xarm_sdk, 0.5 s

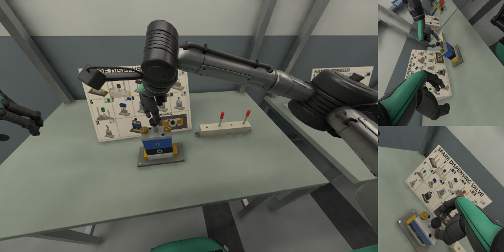R 461 47 204, -1 0 -100, 94 34 -1, 27, tips 9 25 124, 25 67 126, 5 67 125, -10 43 56, -22 42 51. L 411 350 227, 26 12 -96, -36 93 1, 39, tips 16 -20 124, 24 -74 126, 6 -74 125, -10 -40 66, -22 -39 59. Base. Head -8 35. Camera 154 -13 453, 71 -12 -69, -14 -99 2
right.set_servo_cartesian([461.1, 47.0, 203.5, -179.7, -0.2, 109.9])
right.set_gripper_position(239)
right.move_thumb(9.5, 24.9, 123.9)
right.move_index(24.9, 66.8, 125.7)
right.move_middle(5.1, 66.9, 125.2)
right.move_ring(-10.0, 43.1, 55.9)
right.move_little(-21.8, 41.9, 50.9)
left.set_servo_cartesian([411.3, 350.2, 226.7, 179.2, 16.7, -159.0])
left.set_gripper_position(344)
left.move_thumb(15.5, -19.9, 124.2)
left.move_index(24.0, -73.8, 125.9)
left.move_middle(5.7, -73.7, 124.7)
left.move_ring(-9.7, -40.5, 65.7)
left.move_little(-21.6, -39.3, 59.4)
base.move(0.0, 0.0, 0.0)
head.move(-8.3, 35.2)

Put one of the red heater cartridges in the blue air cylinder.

right.set_servo_cartesian([460.9, 47.2, 230.6, -179.2, -0.4, 109.9])
right.set_gripper_position(369)
right.move_thumb(14.9, 18.5, 123.9)
right.move_index(23.9, 74.5, 125.7)
right.move_middle(6.1, 74.6, 125.2)
right.move_ring(-9.8, 41.1, 64.2)
right.move_little(-21.6, 40.2, 58.0)
left.set_servo_cartesian([411.2, 350.4, 226.7, 179.2, 16.7, -159.0])
left.move_middle(5.2, -73.5, 124.7)
left.move_little(-21.3, -38.6, 58.9)
